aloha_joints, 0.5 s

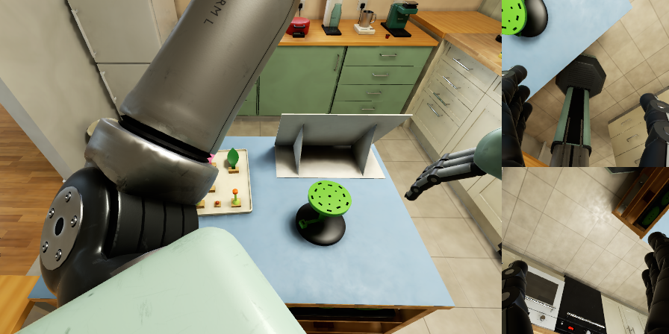R joints -11 146 19 103 -73 52 37, 464 -379 480, 0 0 -100, 0 100 0, 126, tips 0 -75 145, 23 74 147, 0 74 147, -23 74 147. L joints 131 16 -106 99 -80 38 -91, 484 45 411, 0 1 -100, 14 -99 -1, 123, tips 0 72 145, 23 -69 147, 0 -69 147, -23 -69 147. Torso joints 852. Base. Head 54 46. Camera 102 62 720, 40 57 -72, 81 -58 0
[2.292, 0.280, -1.855, 1.735, -1.398, 0.661, -1.585, 0.98, 0.000, 0.072, 0.145, 0.023, -0.069, 0.147, 0.000, -0.069, 0.147, -0.023, -0.069, 0.147, -0.197, 2.548, 0.340, 1.792, -1.269, 0.915, 0.652, 1.00, 0.000, -0.075, 0.145, 0.023, 0.074, 0.147, 0.000, 0.074, 0.147, -0.023, 0.074, 0.147, 0.852, 0.000, 0.000, 0.000, 0.950, 0.800]

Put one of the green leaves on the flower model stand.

[2.381, 0.548, -2.132, 2.004, -1.244, 0.546, -0.835, 0.71, 0.000, 0.057, 0.145, 0.023, -0.049, 0.147, 0.000, -0.049, 0.147, -0.023, -0.049, 0.147, -0.200, 2.549, 0.339, 1.789, -1.268, 0.915, 0.651, 1.00, 0.000, -0.075, 0.145, 0.023, 0.074, 0.147, 0.000, 0.074, 0.147, -0.023, 0.074, 0.147, 0.852, 0.000, 0.000, 0.000, 0.950, 0.800]
